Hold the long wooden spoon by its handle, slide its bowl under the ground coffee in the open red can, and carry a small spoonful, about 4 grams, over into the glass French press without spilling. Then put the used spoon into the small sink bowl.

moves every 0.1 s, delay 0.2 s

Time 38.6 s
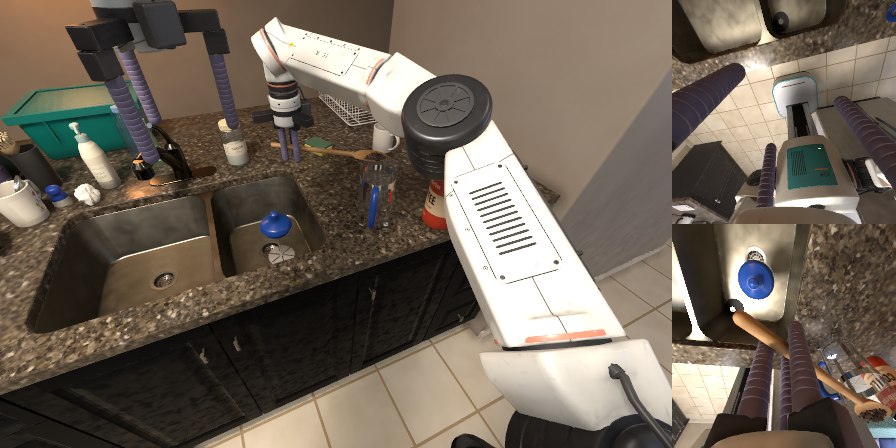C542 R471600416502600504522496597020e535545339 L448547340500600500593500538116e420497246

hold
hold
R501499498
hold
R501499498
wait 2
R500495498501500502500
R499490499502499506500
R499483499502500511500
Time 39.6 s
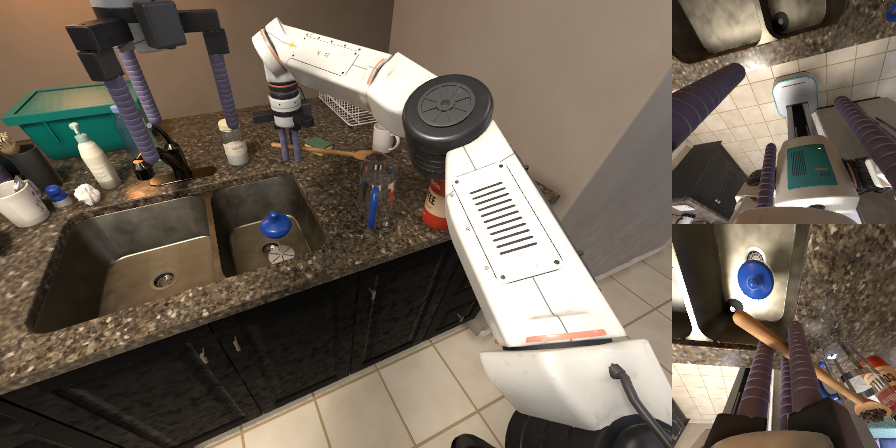C542 R472599416500600505522495597020e537544339 L448547340500600500593500538116e420497246

R499477499503500515500
R501473499504500517500
R503472499504500518500
R504472498503500519500
R506471497503500518500
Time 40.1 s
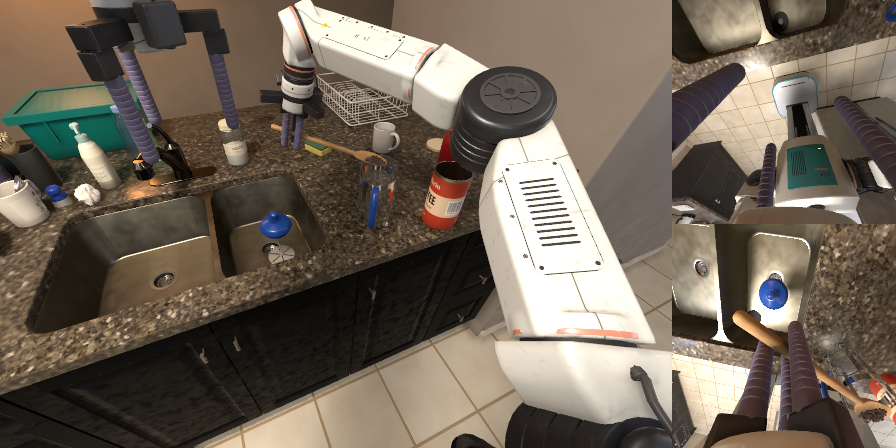C542 R471587417473596512523495597020e557543340 L448547340500600500593500538116e419497246

R509471496504500518500
R511471496504500518500
R514472495503499518500
R516472494503499518500
R518473494504500518500
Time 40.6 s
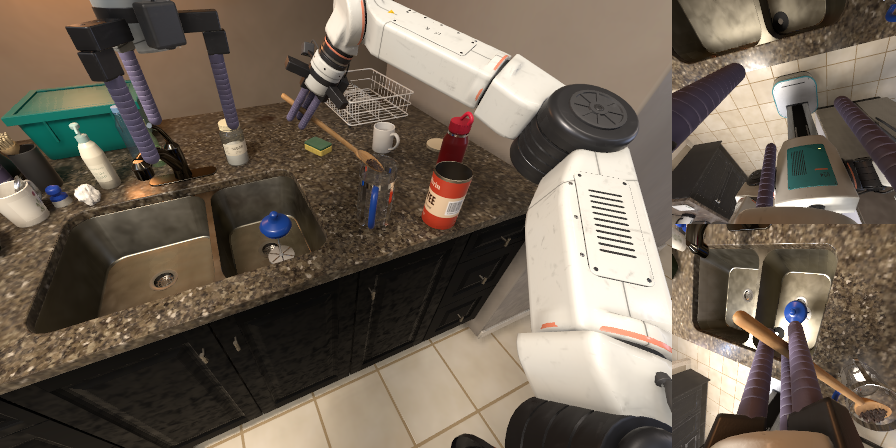C542 R477572416442579518525496597020e581549337 L447547340500600500593500538116e419497246

R520474494504500518500
R522475493503499519500
R524477493503499518500
R525479493504500517500
R524482493504500516500
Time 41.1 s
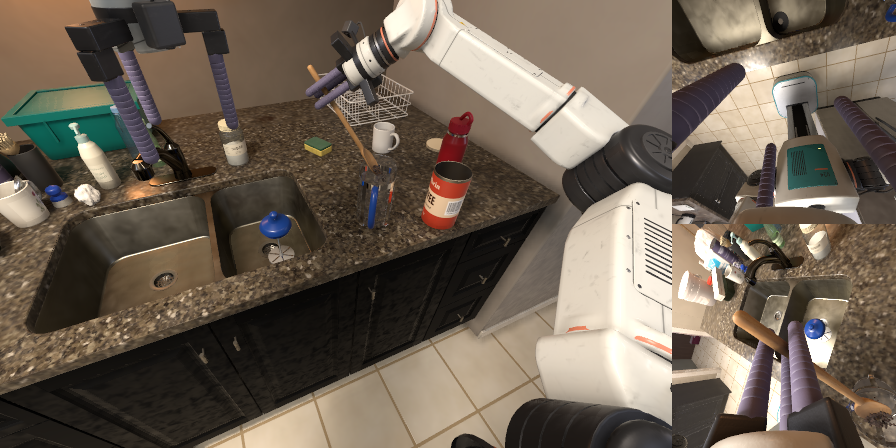C542 R489558413419553523526497597020e602560330 L447547340500600500593500538116e419497246

R519487494502499512500
R512492495501499508500
R504496497
hold
hold
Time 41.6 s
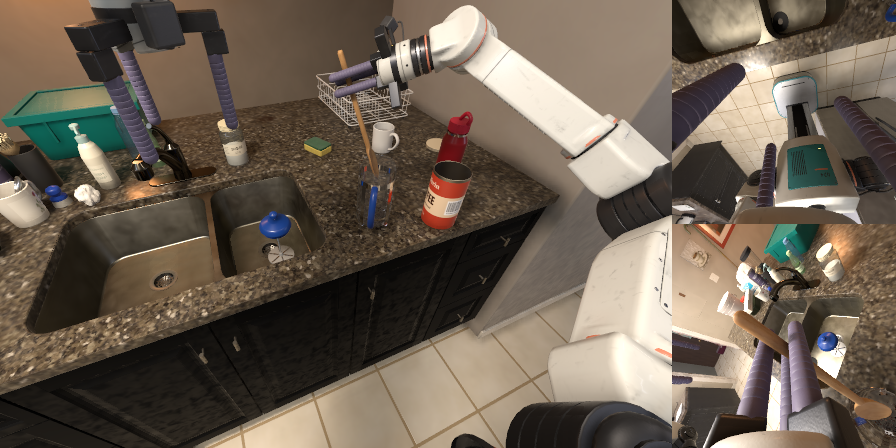C542 R498552411410535525526498597020e612567324 L447547340500600500593500538116e419497246

hold
hold
hold
hold
R498499498
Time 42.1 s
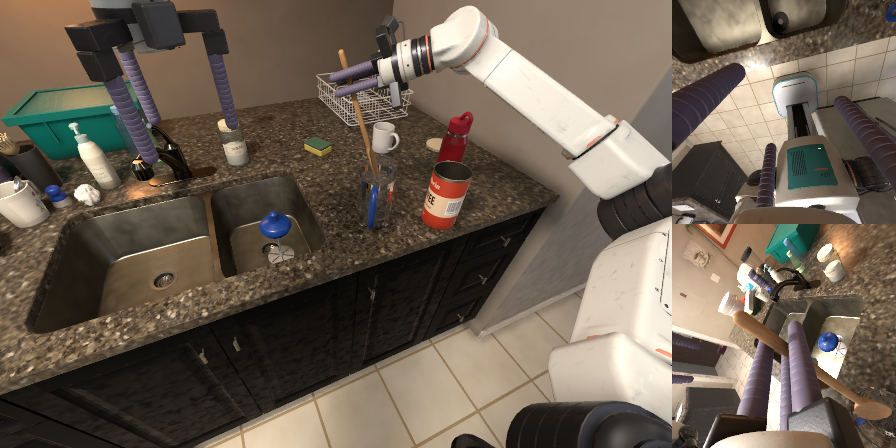C542 R498552411410535525526498597020e612567324 L447547340500600500593500538116e419497246

hold
hold
hold
R496495499500500499500
R492490500500500497500
R484483502499500494500
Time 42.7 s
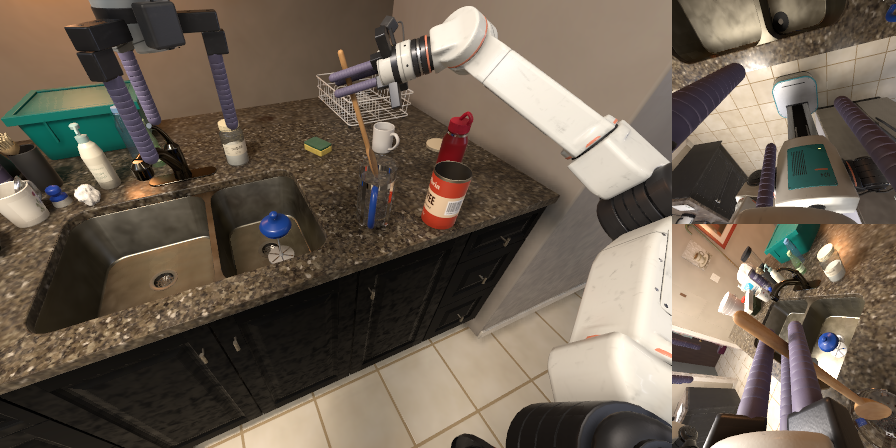C542 R498552411410535525526498597020e612566324 L447547340500600500593500538116e419497246

R476477503498500491500
R467477501498500489500
R461483498499501490500
R459496491499501494500
R459508483500500499500
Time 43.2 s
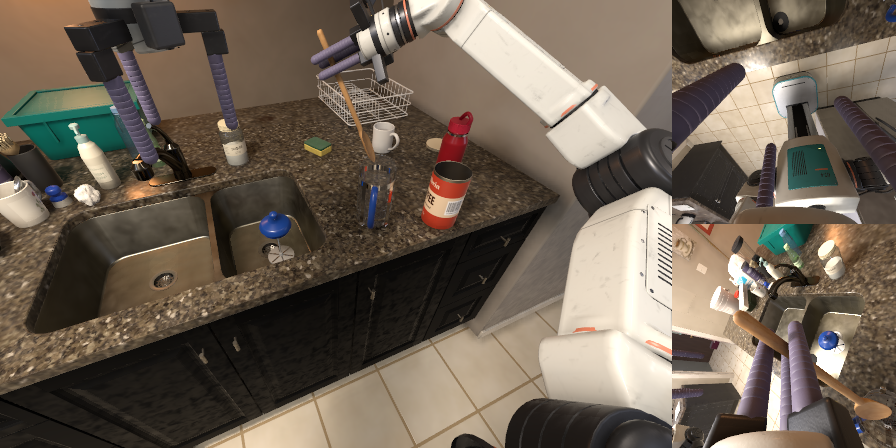C542 R487543412415547523525498597020e599556331 L447547340500600500593500538116e419497246

R461516479501499503500
R462520477501498505500e494516508
R462526477500496504500
R462531478500494501500
R464536481500492499500
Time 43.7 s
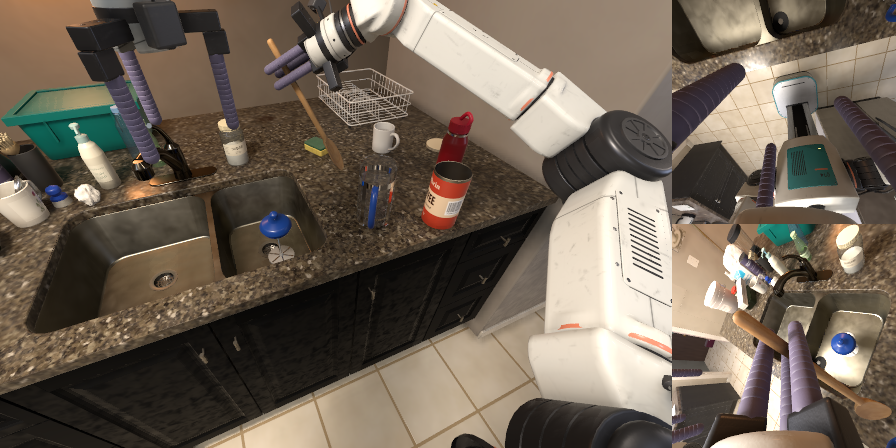C542 R463550404415548521523498597020e590557337 L447547340500600500593500538116e419497246

R467540482499491497500
R472543483499490495500
R475545484500488494500
R477547484500487493500
R480549484500487492500
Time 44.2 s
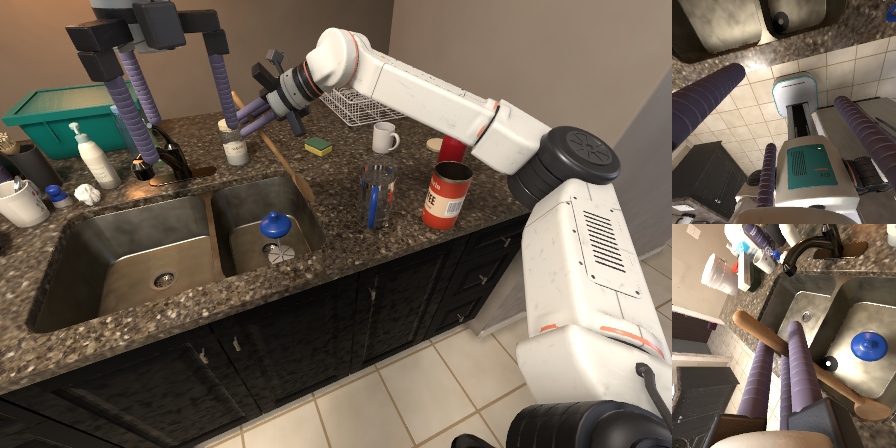C542 R446570395415552508508498600020e582562341 L447547340500600500593500538116e419497246

R483549484501487491500
R486549484502488491500
R488550484502488492500
R490552485502489492500
R493552486502490492500
